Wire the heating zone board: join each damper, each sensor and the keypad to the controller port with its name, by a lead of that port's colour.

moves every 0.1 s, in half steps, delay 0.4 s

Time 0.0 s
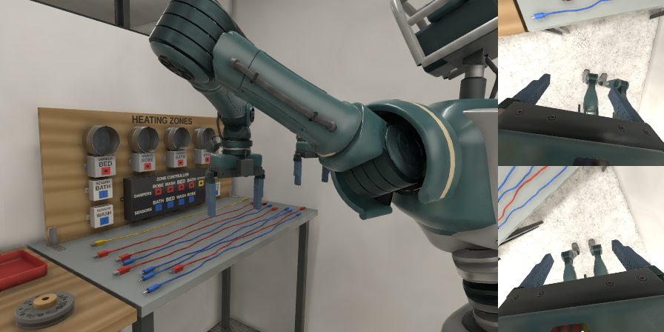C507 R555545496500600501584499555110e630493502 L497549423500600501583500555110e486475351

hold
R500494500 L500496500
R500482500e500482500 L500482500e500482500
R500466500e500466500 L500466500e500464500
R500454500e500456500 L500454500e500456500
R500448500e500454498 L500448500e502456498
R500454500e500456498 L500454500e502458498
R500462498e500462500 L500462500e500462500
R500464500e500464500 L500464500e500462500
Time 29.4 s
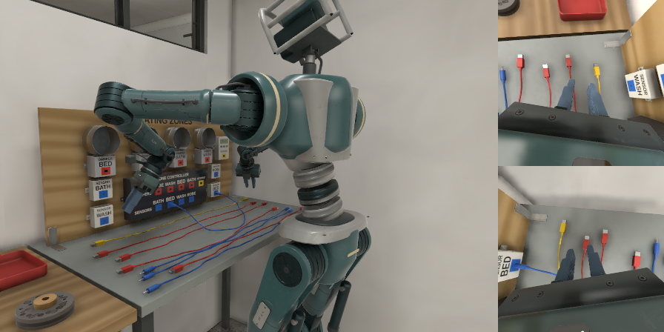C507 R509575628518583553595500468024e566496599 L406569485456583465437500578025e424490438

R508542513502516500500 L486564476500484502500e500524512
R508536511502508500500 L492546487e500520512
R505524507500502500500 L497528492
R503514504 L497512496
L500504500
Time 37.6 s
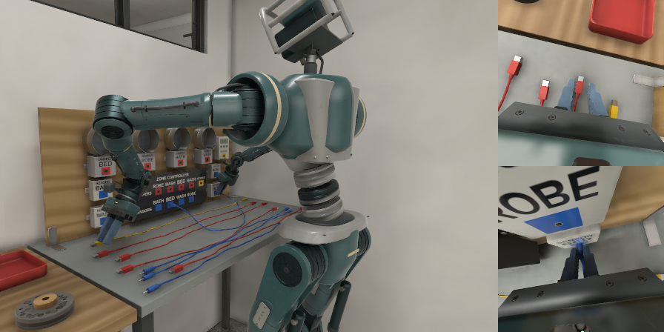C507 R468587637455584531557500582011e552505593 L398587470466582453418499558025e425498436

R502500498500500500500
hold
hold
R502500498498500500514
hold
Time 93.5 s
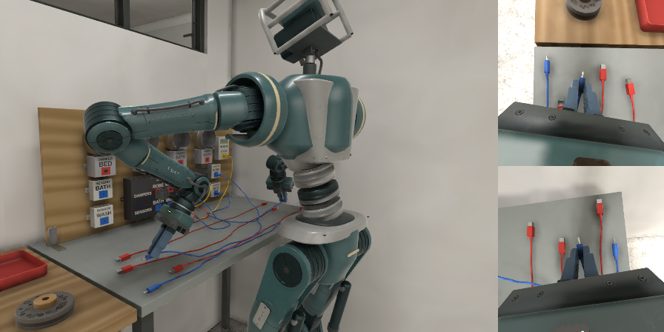C507 R542582595521582553593500462011e582499601 L441584447453581464439500579011e431502413

R426498472500464500500 L479494552502534500500
R428498472500464502500e449494489 L479496552500534500500
R426498474498464502500e456490489 L478498550500534500500
R428498474498464500500e459492489 L476498549500534500500
R428498474500464500500e459494487 L474500547500534500500
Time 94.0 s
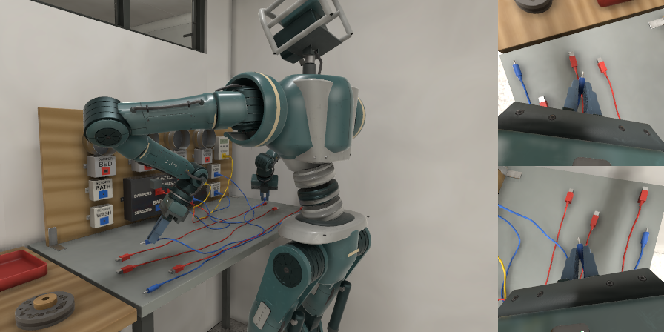C507 R522581588505582557600499493011e569499599 L436581461448583480464500593011e429500416

R428498472500462500500 L474502547502534500500
R428498472500464500500 L471502546502534500500e503498493
R426496470500464502500 L469502546500534500500
R424496471500464502500 L467504544500534500500
R424498471498464500500 L465506545502534500500
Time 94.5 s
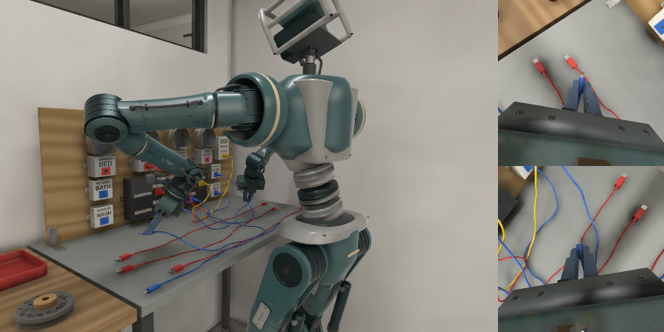C507 R502580581485582555596500527011e556497596 L430580474444583498496500600011e428499419

R422498469498464500500 L463508543502534500500
R418500472500464500500 L461508543500534500500e501502496
R413504479500464500500 L457508544500534502500e502506498
R409510489500464500500 L453510545503532506500e497500509
R408518510500474502500 L444510550506522509500e492502526
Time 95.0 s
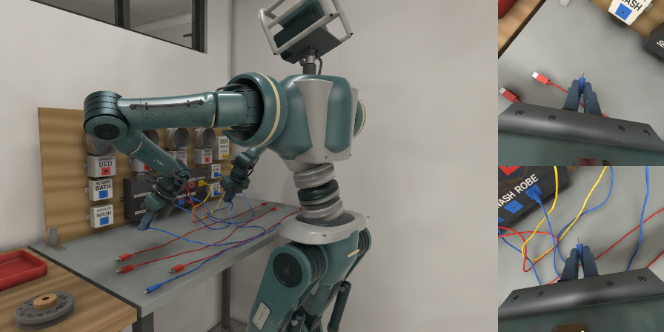C507 R481580573467582547581500558011e546496592 L421581487446583516529500596011e428497418

R411524528498484502500 L434512554508512509500
R425518533 L439510547506506509500
R443510532500498500500 L450504537505502507500
R462504525 L466500526
R477502518 L478500514
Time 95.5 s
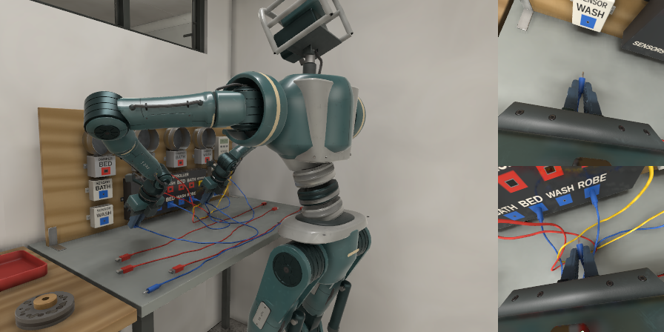C507 R457582570454582534559499581011e535497585 L408584500450580533555500584011e427498420

R490502510 L487500508
R495502505
L498500500
hold
hold
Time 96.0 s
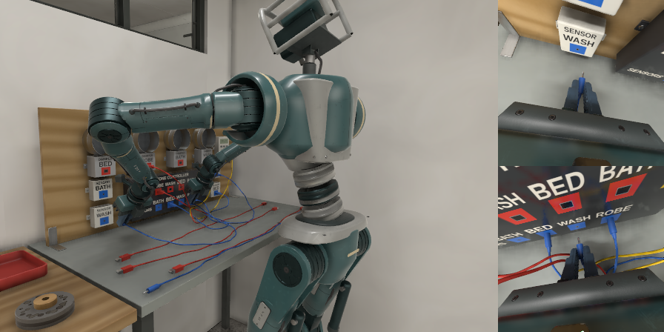C507 R442585577453582532556500583011e529501579 L396585509447577537557500582011e426500428

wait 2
R498498502 L492500501
R494498503498500498500 L480498501498500498500
R492498503497500496500 L476498500
R493500505 L476500500498500498500
R493500505498500498500 L476500500497500496500
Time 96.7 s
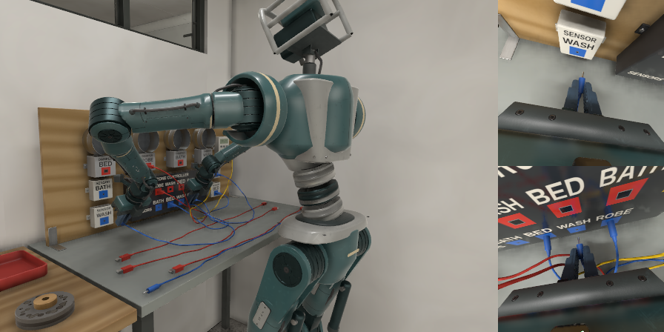C507 R441585578453582532556500583011e529501578 L395585510447577537557500582011e426500428

R493498505498500498500 L476498502
R492498503 L478498504
R494500503500500498500 L483500505500498498500
R494500503 L489500504
R493500505 L493500505500500500500
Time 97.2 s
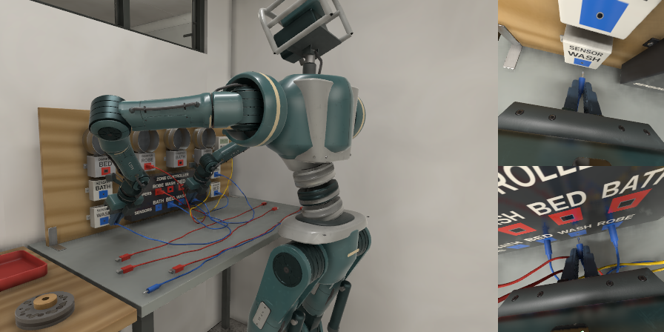C507 R440585579455584530556500583011e528501577 L388585510449578535557500582011e425498430

R491500506 L493500505
R491502506500500502500 L491500506500500502500
R492502503 L491500506
hold
hold
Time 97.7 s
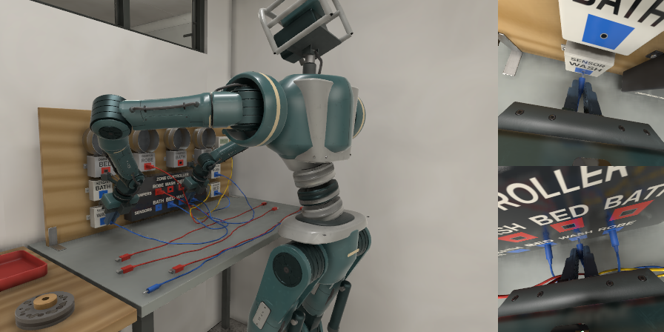C507 R438584580456584530556500583011e527502576 L385585511450579535557500583011e425498432

hold
R489502506 L491504508
R482502511500500502500 L484504511500500502500
R480504514503500504500 L482504513
R478502514 L480504514502500502500
R478502516503496506500 L480506514502498502500
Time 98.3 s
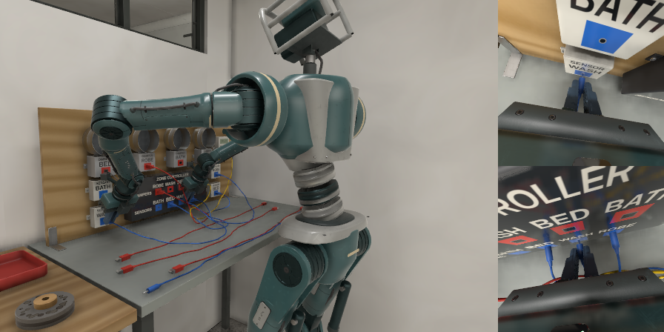C507 R437584581455584531556500583011e526503575 L384585512449579535556500583011e425498433

R478502516503494506500 L484506513503498504500
R478502514503500506500 L486504511503502504500
R478502512503506506500 L485504509502508502500
R480502512 L486502511502504502500
R480502514501496504500 L486504511502498502500
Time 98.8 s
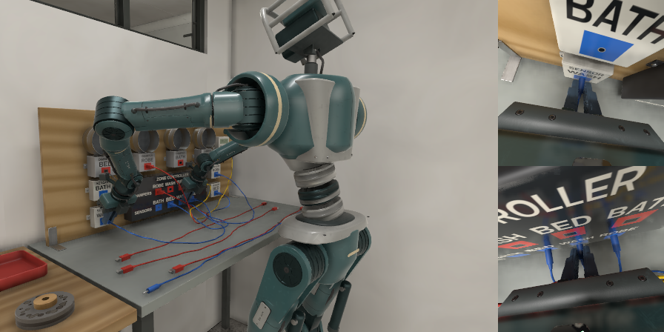C507 R436585582455584530556500583010e525504574 L382585513448578534555500583011e425499435

hold
hold
hold
R489502508 L491502508500500500500
R494500503500498502500 L496500503498500498500e499488504
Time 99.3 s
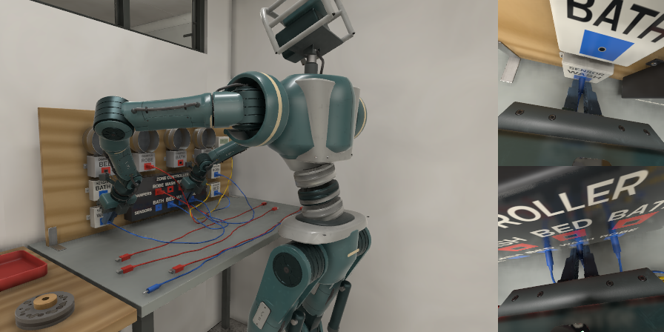C507 R435585582456584531557500582010e525504573 L382585513448578536557500582011e425499435

R498498500 L500500500500500498500
R500498500500500500500 L502500500
R500498498 L502500500500500500500
hold
hold
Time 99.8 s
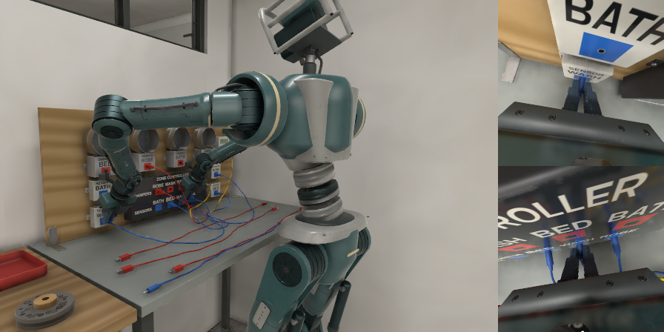C507 R435585582456584530556500583010e525503574 L382585513449579535557500582011e424498435

R500498498500500500511 L502500500500500498511
hold
R502500500
hold
R508494497 L507492495
R522478486 L522480484
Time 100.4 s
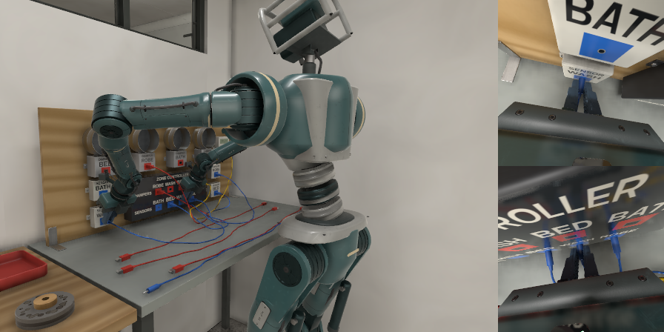C507 R435584582456585530556500583019e525503574 L382585513450579535557500582016e425497435

R545466476 L542470470
R567462464500504502500 L561466453500496502500
R584470459500514502500 L570472445500486502500
R593484462500526502500 L567482444500474502500
R594496471502534502500 L561492445500466502500
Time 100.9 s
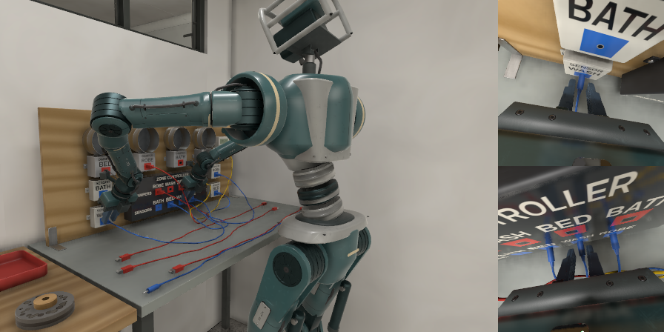C507 R438582580456585530556500583021e527501576 L385583512450579535557500582022e425496432

R597500483502536502500 L558496447500464502500
R595502496502538502500 L554498448500464502500e501504496
R592504506504538499500e521502515 L552500450501464504500
R589506511504538499500e521500515 L551500453501464504500
R586504515504538501500 L550500451500464502500
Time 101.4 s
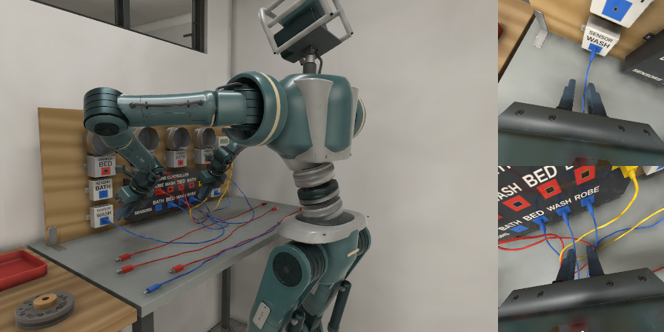C507 R460576570460583538570500572021e536492585 L402577497443578526541500591022e428496418

R584504518504538501500 L548502449498464502500
R582504518502536500500 L546504449498464502500
R584506518502536500500 L544504448499464504500
R584504518504536499500 L541504446499464504500
R582504518504536499500 L539508444498464502500
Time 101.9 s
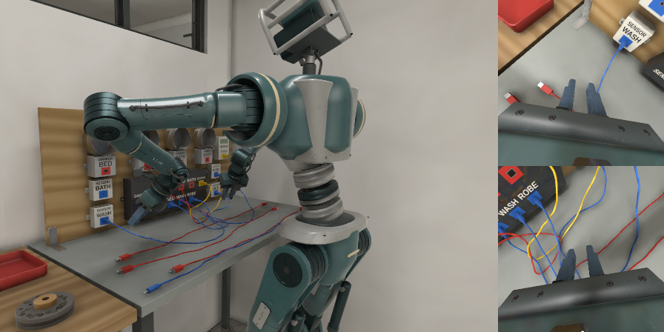C507 R487576572476581554592500540021e544494591 L418576482435576503505500600022e428499419

R582504516504536499500 L536510441500464502500
R584504516504536499500 L536510439498464502500
R584504516504538499500 L534510439498464502500
R586504515504538499500 L534512437498464502500
R588504515506536497500 L533514435498464502500
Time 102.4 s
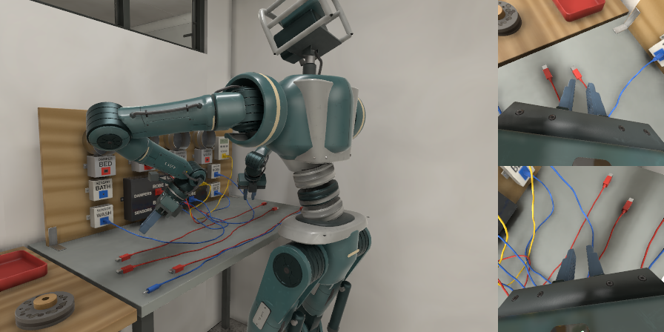C507 R508577576493579560599500510021e552496594 L429578468436574482474500597022e428503421

R590504517506536497500 L535514433498464502500
R594504516504536497500 L537514431496464503500e507504483
R596510518504536497500 L536516429496464503500
R599518519504536497500 L538518424498464500500
R585526520502528500500 L534518427498470500500
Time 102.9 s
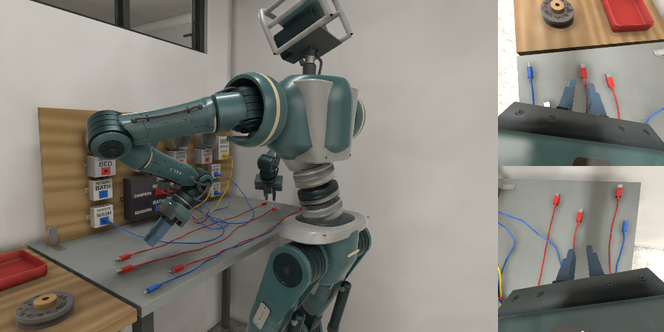C507 R532578580516577562597500475021e563500598 L438581451444573461443500582022e430508417

R558536516502516500500 L526516439498484500500
R529536513 L512514455500494500500
R512526508 L501510473500498500500
R503512504 L496506489
L497504496
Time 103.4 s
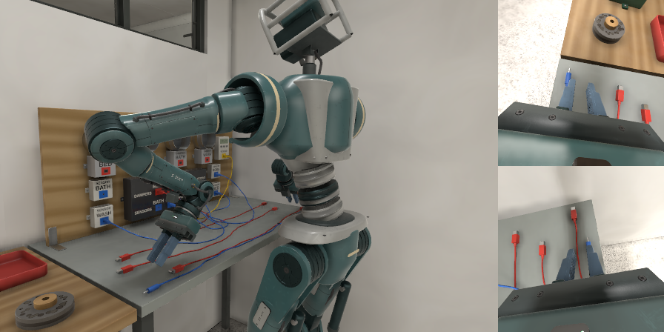C507 R558582585536575556584500446021e583502600 L448585431458571443419500559022e434508409

hold
R500500500
hold
hold
hold
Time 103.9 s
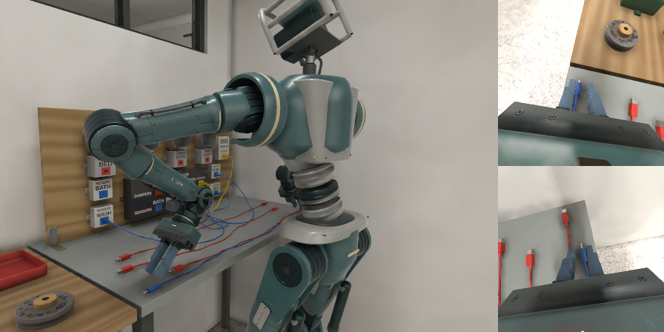C507 R562588587538574556583500444021e585504600 L449588424460571442418500557022e436507405

hold
R498500500 L498500502
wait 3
R498510500 L500508498
R498520500 L502520498
R498528500 L502528500
R498530500 L500528500
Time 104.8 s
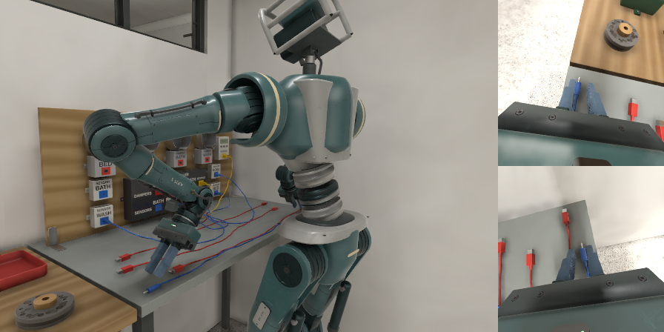C507 R562588587538574556583500444021e585504600 L449588424460571442418500557022e435507405

R500526500 L500524500
R500520500 L500518500
R500512500 L500512500
R500506500 L500506500
hold
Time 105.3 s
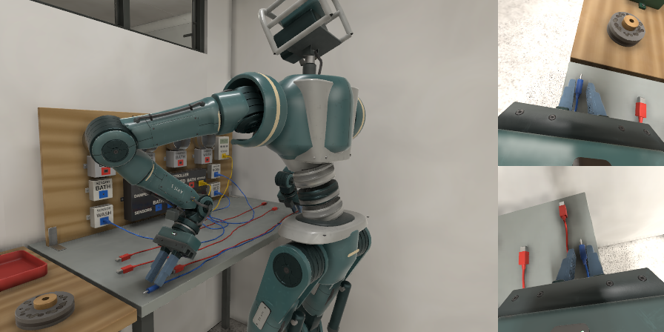C507 R561594587538574556583500444021e582508599 L449594424460570442418500557022e435510408

hold
R500502500498502500478 L500500500500500500478
hold
hold
hold
hold
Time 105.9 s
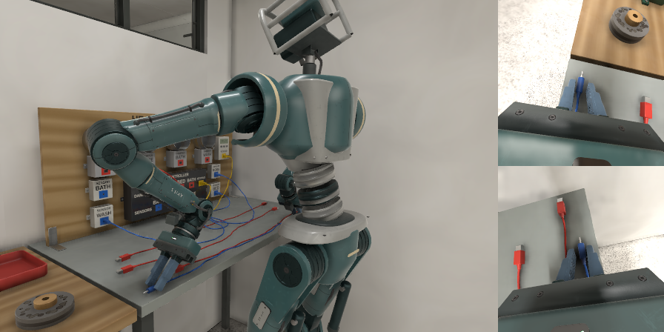C507 R562596587538574556583500444021e582509599 L449596424460571442418500557022e435511409

hold
R497480494500498500500 L503480504
R490456490500496500500 L504460511502504498500
R466440480500486500500e477470506 L497456527505516495500
R440436470500474500500 L483464542507528495500
R419452463502468498500 L472478551507534495500
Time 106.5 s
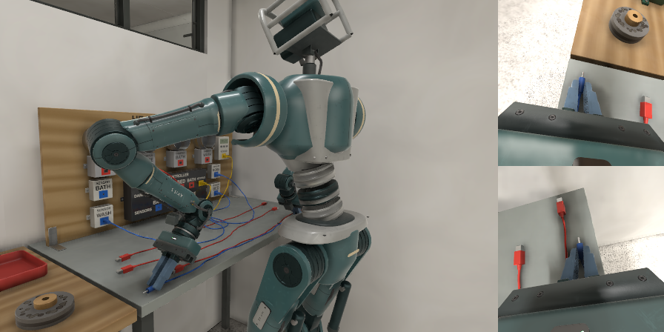C507 R561596587538574555582500443011e582509599 L449596424460571442418500557011e435511409

R406472462502466500500 L465488555505536495500
R400488461500464500500 L461490557505536495500
R400496461500464500500 L459486558505536495500
R402498460500462500500 L459484558504536497500e494482503
R406496462500462500500 L459482556502536500500
